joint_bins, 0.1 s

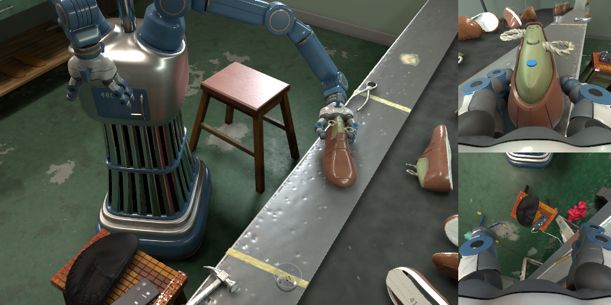R joints -31 45 3 83 -21 65 -46, 473 75 305, 0 0 -100, 0 100 0, 115, tips 0 -72 116, 15 70 117, -15 70 117. L joints 99 78 20 46 62 73 -50, 225 715 31, 97 0 -23, 0 -100 0, 59, tips 0 44 116, 15 -35 117, -15 -39 117. Torso joints 178. Camera 1300 483 909, -73 -8 -67, -11 99 0

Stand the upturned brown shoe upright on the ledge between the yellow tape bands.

128 128 128 128 128 128 128 255 128 128 128 128 128 128 128 128 128 127 129 128 126 128 128 129 97 128 135 130 129 122 130 126 122 130 128
